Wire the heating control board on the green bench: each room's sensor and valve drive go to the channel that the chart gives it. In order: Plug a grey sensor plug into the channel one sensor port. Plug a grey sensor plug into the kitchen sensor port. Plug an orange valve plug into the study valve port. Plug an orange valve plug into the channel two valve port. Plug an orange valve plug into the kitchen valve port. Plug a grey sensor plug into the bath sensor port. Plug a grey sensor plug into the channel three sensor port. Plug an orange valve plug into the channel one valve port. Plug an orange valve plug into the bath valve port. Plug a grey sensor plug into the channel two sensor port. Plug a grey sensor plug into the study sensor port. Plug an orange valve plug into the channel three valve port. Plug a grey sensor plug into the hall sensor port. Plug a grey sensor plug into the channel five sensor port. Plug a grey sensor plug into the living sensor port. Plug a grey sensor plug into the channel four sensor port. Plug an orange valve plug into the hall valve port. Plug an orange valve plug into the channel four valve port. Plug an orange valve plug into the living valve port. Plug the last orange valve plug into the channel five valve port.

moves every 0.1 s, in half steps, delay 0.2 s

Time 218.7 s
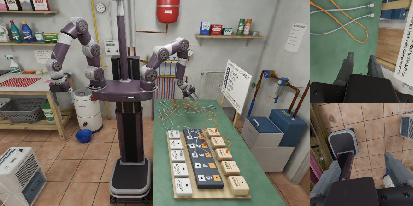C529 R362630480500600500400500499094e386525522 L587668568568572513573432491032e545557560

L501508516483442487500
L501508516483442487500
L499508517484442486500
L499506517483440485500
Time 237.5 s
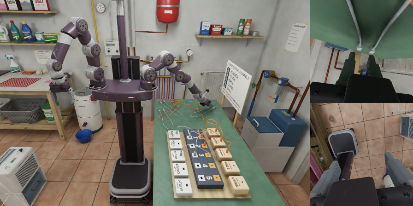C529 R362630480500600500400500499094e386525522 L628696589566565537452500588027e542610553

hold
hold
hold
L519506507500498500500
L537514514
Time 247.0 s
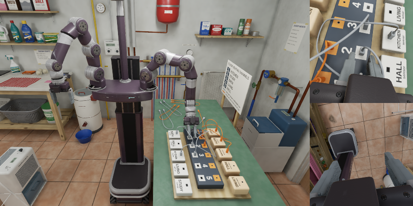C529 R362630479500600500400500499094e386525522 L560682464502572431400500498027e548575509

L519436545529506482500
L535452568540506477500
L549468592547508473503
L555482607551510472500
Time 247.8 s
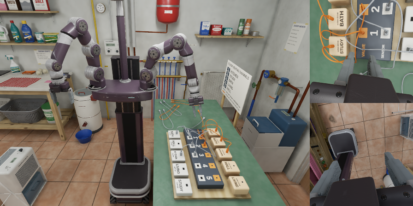C529 R361630480500600500400500499094e386525522 L574662493520593468404525513030e535545521

L559502616558512483500
L556508616560510486500
R498500501 L551522612561510488500
L543546598560510490500
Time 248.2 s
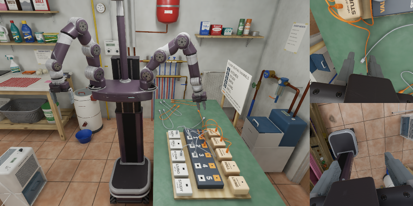C529 R362630479500600500400500499094e386525522 L588663520533594508411528535030e541544522

L535568577560510493500
L520584551558508494500
L511586529553506495500
L503576517546504497500
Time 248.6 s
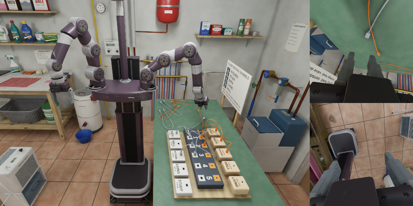C529 R362630480500600500400500499094e386525522 L597674539539582543415514551030e553558520

L500566512532502499500
L499564510518502498500
L500554507
L499530503
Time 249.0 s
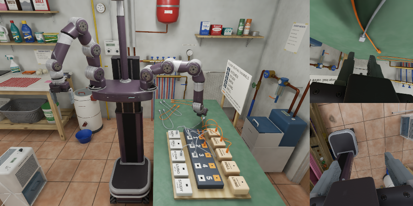C529 R362630479500600500400500499094e386525522 L598689543541567562416500555030e561582511

hold
L497498499
hold
hold
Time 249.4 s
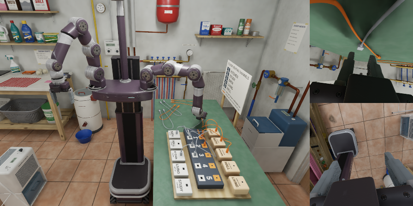C529 R362630480500600500400500499094e386525522 L598696544541565563417499555030e562590511

hold
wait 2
L510502520500502500494
L524508539500504500500
L530512545499506498500
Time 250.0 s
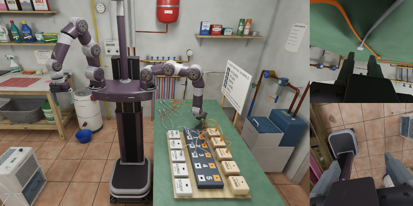C529 R362630479500600500400500499094e386525522 L598696543542565563417499556030e562590511

L530512540499506498500
L523512533
L516512525499504498500
L510514515
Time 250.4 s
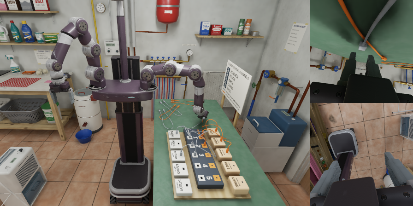C529 R362630480500600500400500499094e386525522 L605699553544565562419500558024e565593519

L504516510
L503514505500500500500
L499512503
L495506496
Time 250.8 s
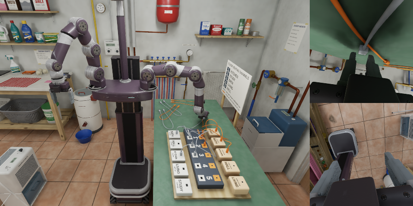C529 R362630480500600500400500499094e386525522 L607703556545565561420500560024e566597523

L491500489
L487496487
L488496484
L488498484
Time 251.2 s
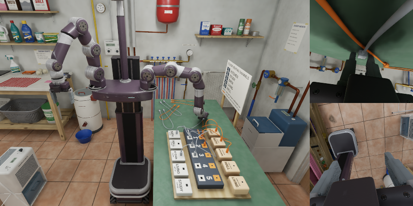C529 R362630480500600500400500499094e386525522 L606704554545566561420500559024e566599522

L488500489
L491498494
L496498498500500500496
hold
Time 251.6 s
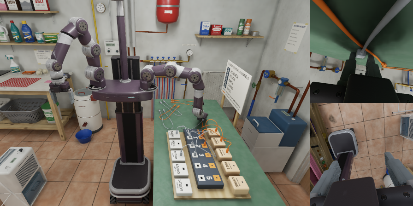C529 R362630479500600500400500499094e386525522 L604704552545565561420500560024e565598519

L498498501500500500480
hold
L497492499
L495460496
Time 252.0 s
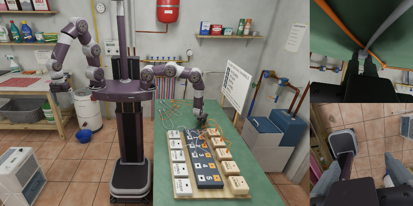C529 R362630480500600500400500499094e386525522 L604704551545565561420500560015e565598519

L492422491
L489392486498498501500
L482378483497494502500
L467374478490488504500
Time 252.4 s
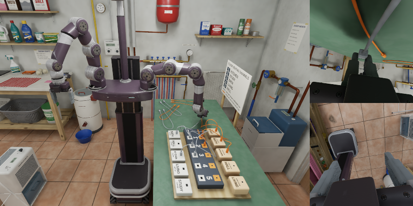C529 R362630479500600500400500499094e386525522 L603693550545566560420500560015e564590518

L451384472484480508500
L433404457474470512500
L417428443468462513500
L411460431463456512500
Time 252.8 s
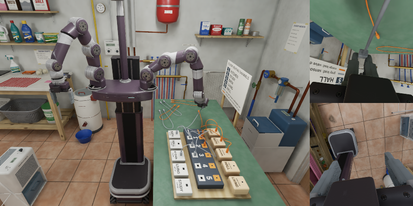C529 R362630480500600500400500499094e386525522 L595669544537573558414503551015e555564517

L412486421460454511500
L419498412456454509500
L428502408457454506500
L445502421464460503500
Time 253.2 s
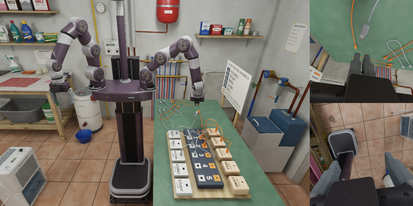C529 R361630480500600500400500499094e386525522 L579661531518587547404506526008e543548514

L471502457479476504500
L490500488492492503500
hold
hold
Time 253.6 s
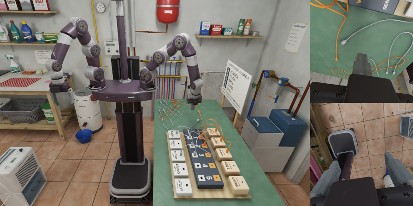C529 R361631479500600500400500499094e386525522 L568662516506596528400507498000e538544512

L521500527513510499527
L543504553527520497500
L556528566537528495500
L557554568545532496500
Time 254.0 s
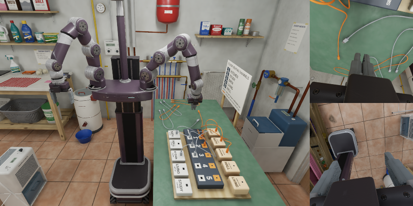C529 R361631479500600500400500499094e386525522 L571662520508594534400507503022e539545513

L545580552546536495500
L530594533548536493500
L518590517542532492500
L511576510533526493503
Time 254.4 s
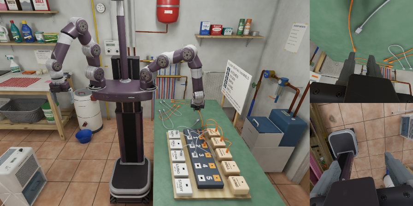C529 R362630480500600500400500499094e386525522 L582675532520580557404504527027e550560509

L507572507518518495500
L503566508508510497500
L500542504
hold
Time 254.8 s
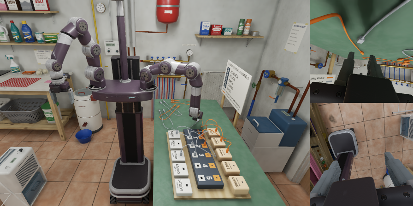C529 R362630479500600500400500499094e386525522 L584692534531566568409499542030e556584500

hold
L498498501
hold
hold
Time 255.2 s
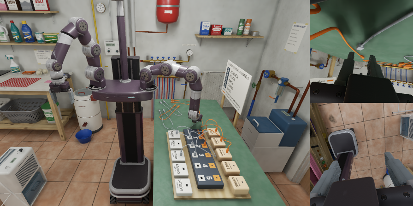C529 R362630479500600500400500499094e386525522 L585696535532566568410500543030e557590500

L507506519500502500500
L518516536500504500500
L520520539499506498500
L516518533499506498500
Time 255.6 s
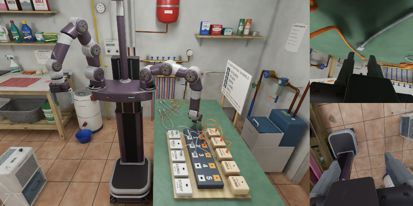C529 R362631479500600500400500499094e386525522 L586697537533566568410500544030e557590501

L509518522
L504518514
L503516508
L500512504500502500492
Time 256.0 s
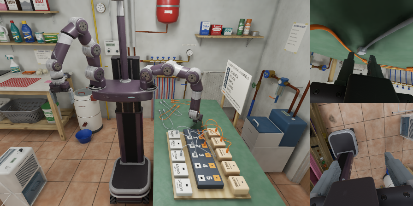C529 R362630480500600500400500499094e386525522 L589702543535566567411500546030e560594507

L498506501
hold
hold
L498498501500500500478
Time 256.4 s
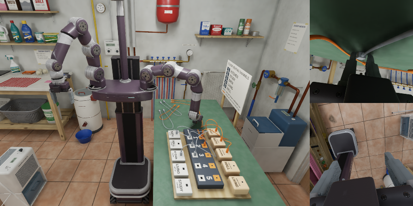C529 R362630479500600500400500499094e386525522 L590704544535566566412500547022e561597508

hold
L498492501
L497462499
L494428499499498498500
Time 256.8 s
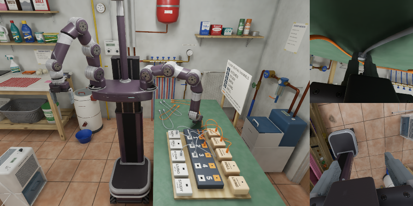C529 R362630479500600500400500499094e386525522 L590704544535566566412500547015e561597508

L492408498494494494500
L489404497489486493500
L489400497480476487500
L489398497472468482500
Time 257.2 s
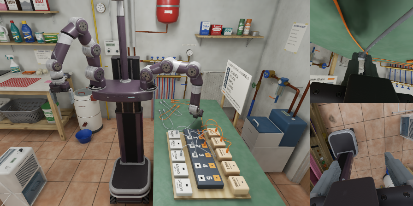C529 R362630479500600500400500499094e386525522 L589689543536567565411504545015e559585508

L484390493466464479500
L473388487462460477500
L448400474461458475500
L421424460460458478500
